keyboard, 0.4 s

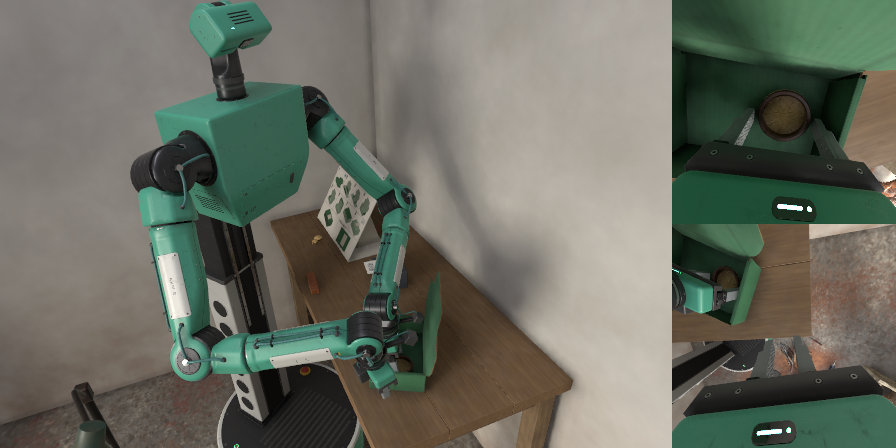R 30 838 687, 13 98 17, 41 10 -91, 28. L 89 979 885, 20 98 -3, -16 0 -99, 85. Base. Camera 1016, -5 50 87, 100 9 0

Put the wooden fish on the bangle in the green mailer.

L> r75 w23 q2
